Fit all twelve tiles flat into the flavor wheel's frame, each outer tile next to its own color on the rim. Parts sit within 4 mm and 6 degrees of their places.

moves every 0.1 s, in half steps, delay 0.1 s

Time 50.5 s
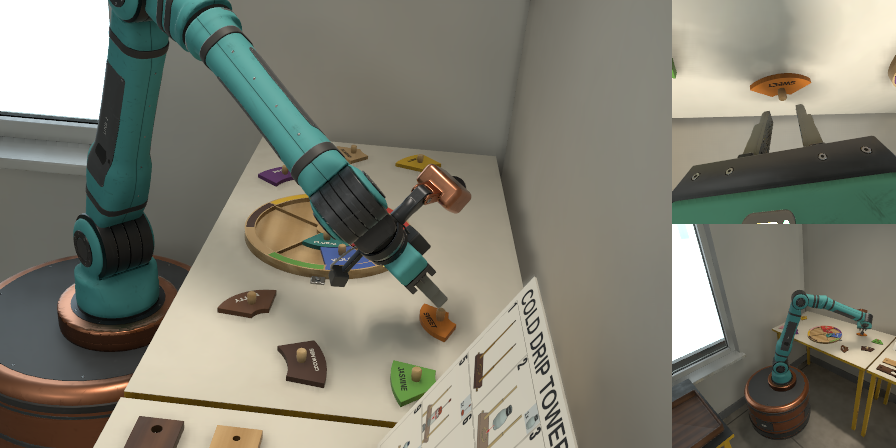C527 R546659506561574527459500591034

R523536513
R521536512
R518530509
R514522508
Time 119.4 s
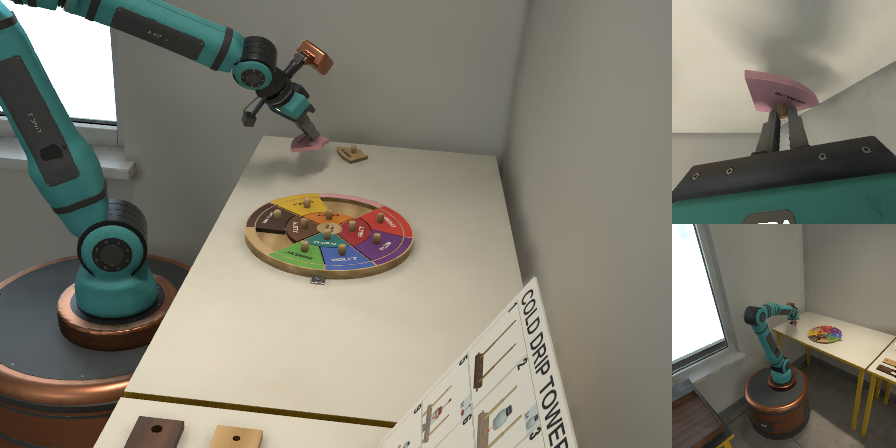C527 R496653657554576536443502582013

R523498434497554497500
R523498434497554497500
R523498432498554499500
R521498431498554499500
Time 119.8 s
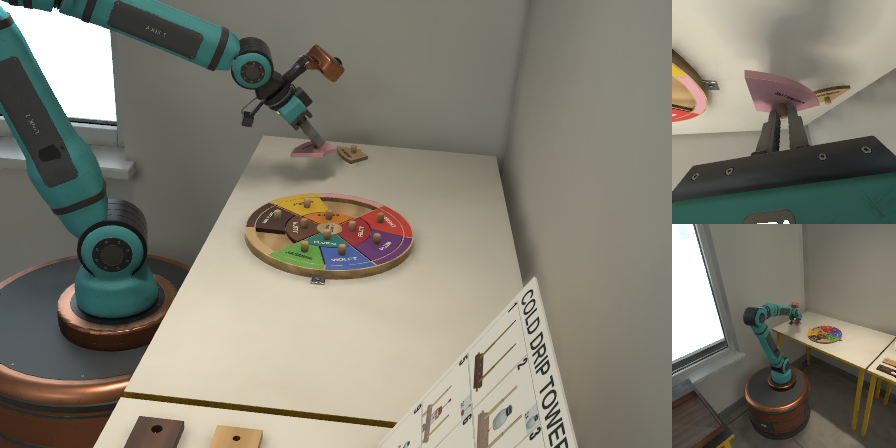C527 R500653646562576518469503595013

R521498431498554499500
R521498431496554499500
R521498431496554499500
R521498431496554499500
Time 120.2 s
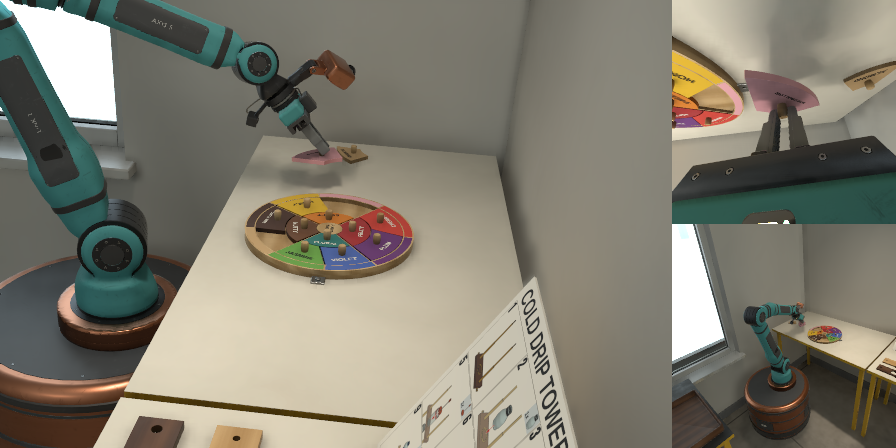C527 R504653634564577497501503600013

R521498433496554499500
R521498433496554499500
R521498433496554501500
R521498433496554501500
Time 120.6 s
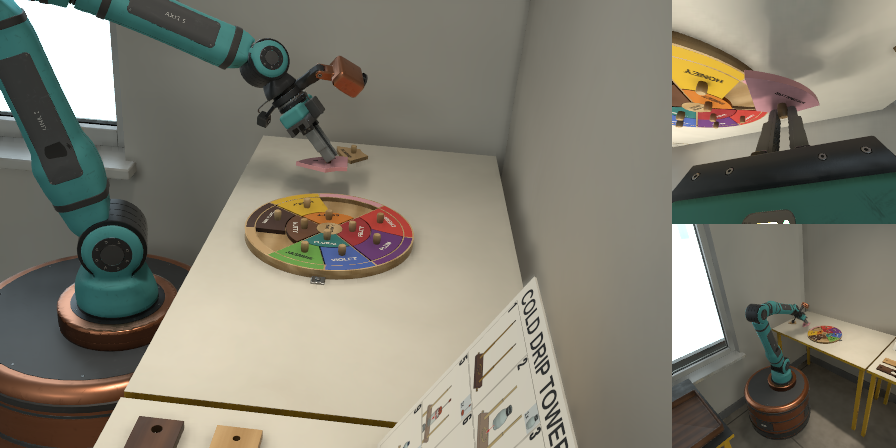C527 R507653625561576480526504596013

R521498433496554501500
R519500433496554501500
R519500433496554501500
R519502433496552501500
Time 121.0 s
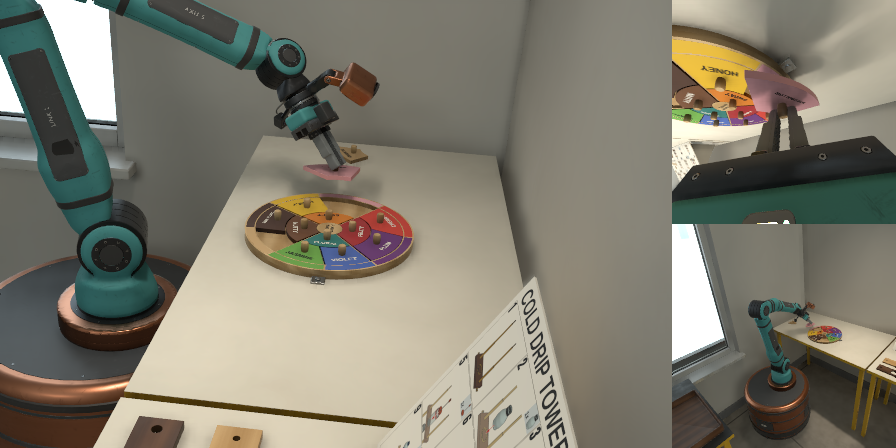C527 R510653614553576463552506585013

R516504436496552501500
R514510442498548501500
R513516447498542501500
R509528459498534501500
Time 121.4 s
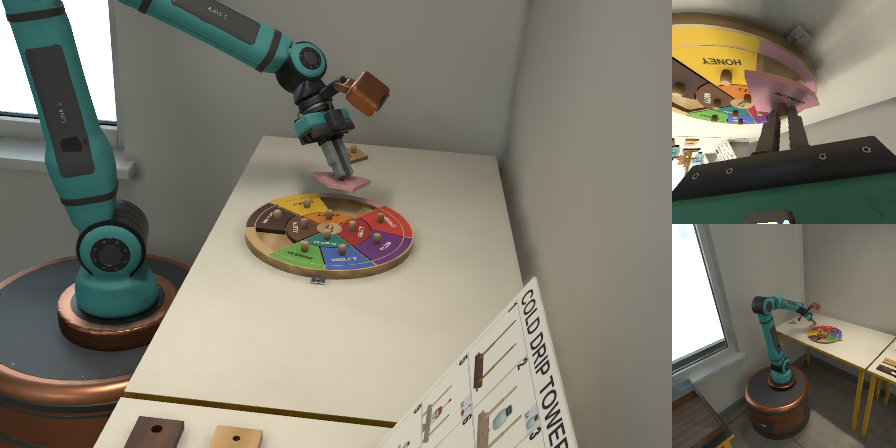C527 R513655603538576448575507565013

R509536469498524501500
R503536482498516501500
R501532490
R499520498
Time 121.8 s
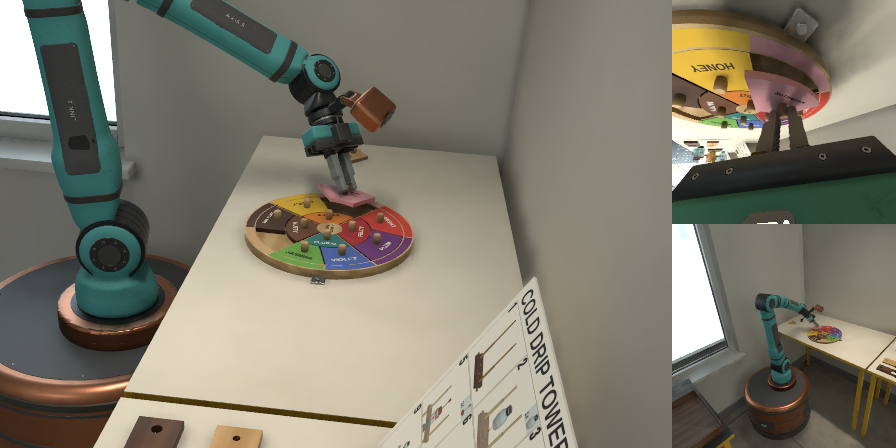C527 R514660599532576443582508557013

R498512499
hold
hold
hold
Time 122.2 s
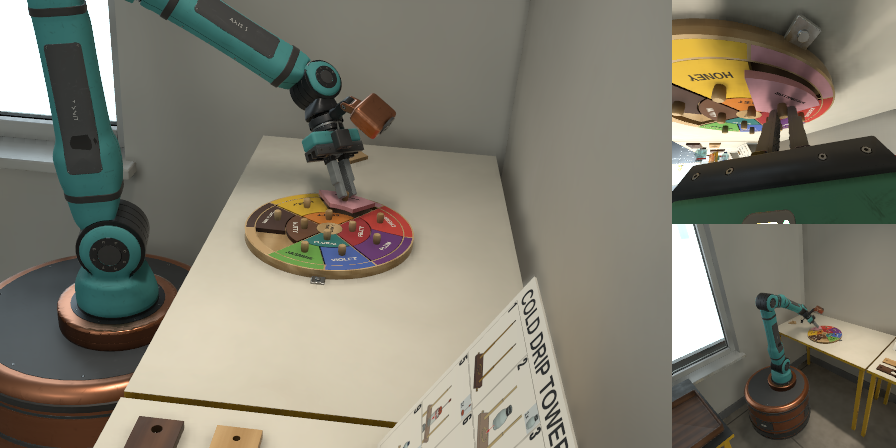C527 R514662599531576443582508556013

hold
R500498500
R500500500500498500500
R500506500
R500510500
R504508501
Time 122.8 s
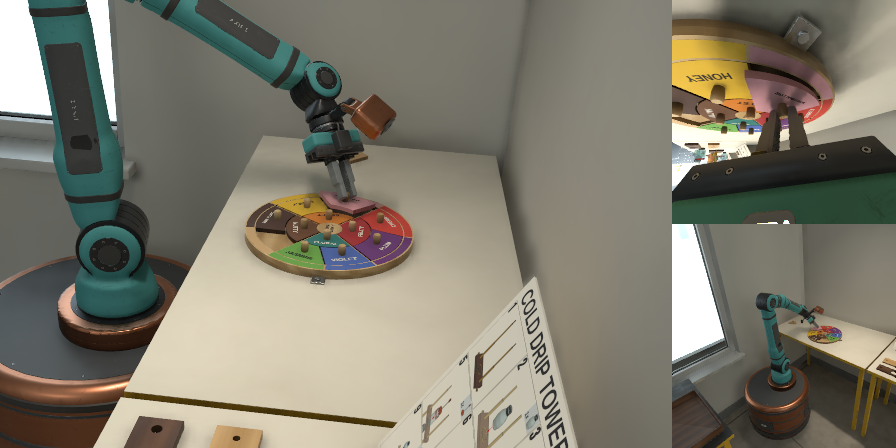C527 R514663599532576443582508557013

R508506502
R506504502501500498500
R502506501503500497500
R498508499507500491500
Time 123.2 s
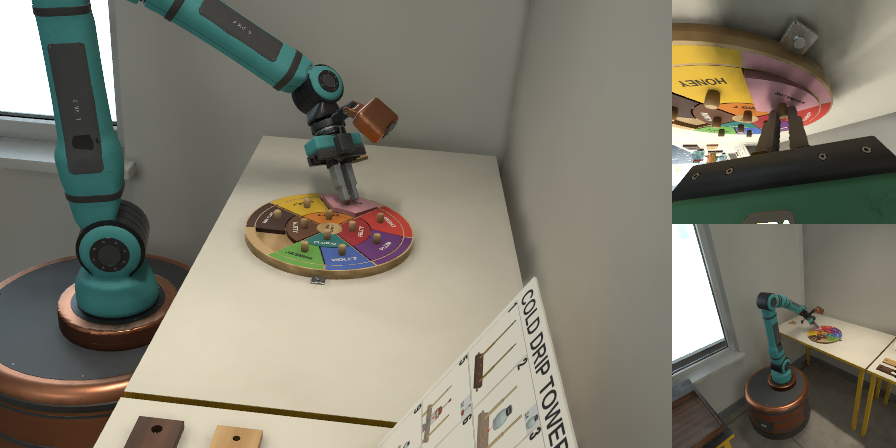C527 R515664600532576443582508557013

R496510499510500488500
R496508499509500490500
R496504499506500493500
hold
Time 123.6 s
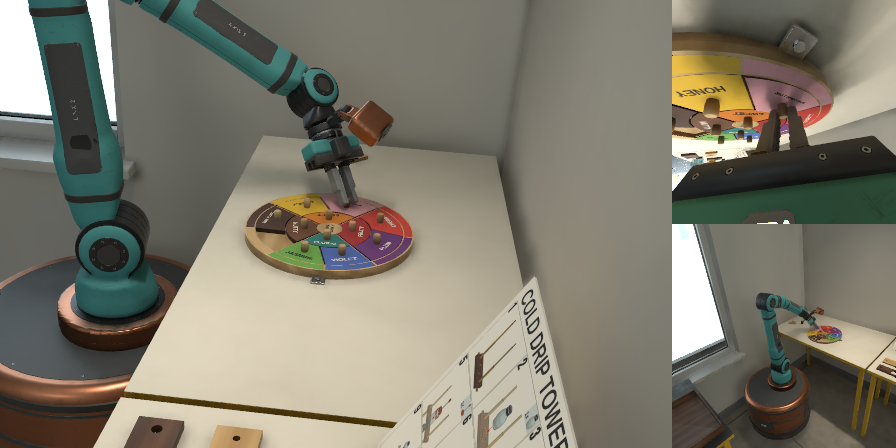C527 R515666599536576446582501557013

hold
hold
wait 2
R498500499500500500521
hold
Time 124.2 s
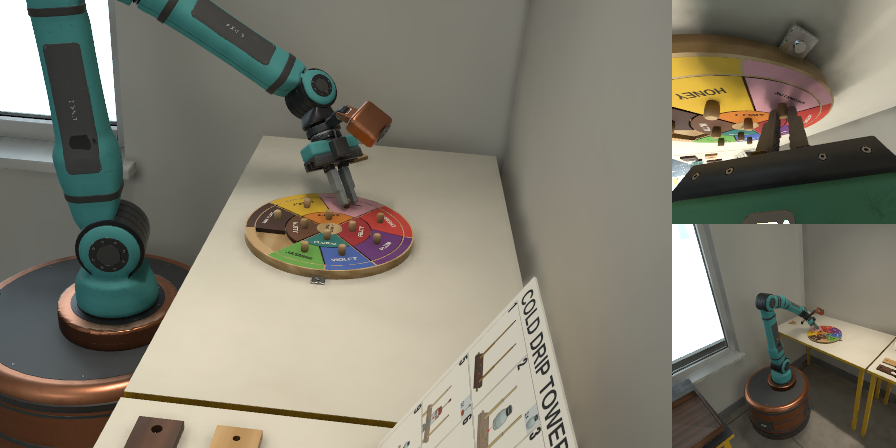C527 R515666599537576447582500557013

hold
hold
R498490501
R498474501
R499456512500496500500
